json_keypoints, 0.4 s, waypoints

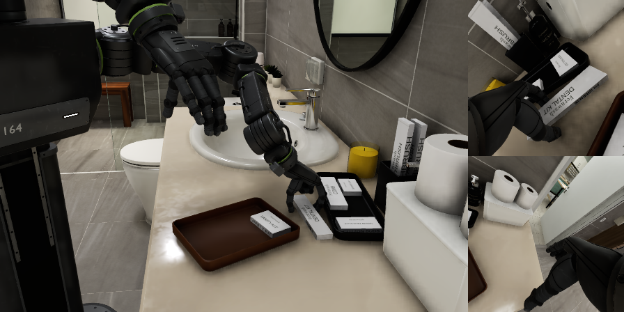R 506 22 1088, 0 0 -100, 100 0 0, 81, tips 13 -10 103, 18 89 104, 3 90 105, -11 90 102, -24 88 86. L 513 365 800, -1 0 -100, -66 -75 0, 46, tips 13 -10 104, 20 -68 105, 5 -68 106, -8 -34 55, -18 -33 50. Camera 877 -356 1249, -57 73 -38, 78 62 1
{"right": {"points": [506.6, 22.3, 1208.5, 456.0, 22.2, 1088.6, 556.6, 22.1, 1088.4], "thumb": [12.5, -10.3, 103.3], "index": [17.8, 89.0, 104.3], "middle": [3.3, 89.6, 105.3], "ring": [-10.6, 89.9, 102.2], "little": [-23.7, 87.8, 85.8]}, "left": {"points": [514.1, 364.3, 919.6, 491.7, 340.0, 799.6, 535.1, 389.7, 799.5], "thumb": [12.8, -9.5, 104.5], "index": [19.6, -68.3, 105.2], "middle": [5.3, -68.0, 105.6], "ring": [-8.3, -34.0, 55.2], "little": [-18.0, -33.0, 50.0]}}

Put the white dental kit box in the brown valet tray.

{"right": {"points": [506.7, 22.3, 1208.4, 456.2, 22.3, 1088.5, 556.8, 22.2, 1088.3]}, "left": {"points": [514.3, 364.4, 918.7, 495.2, 343.7, 798.7, 531.9, 385.8, 798.6], "thumb": [12.8, -14.5, 104.5], "index": [19.6, -63.3, 105.2], "middle": [5.3, -63.0, 105.4], "ring": [-8.3, -33.9, 55.3], "little": [-17.8, -33.1, 50.1]}}
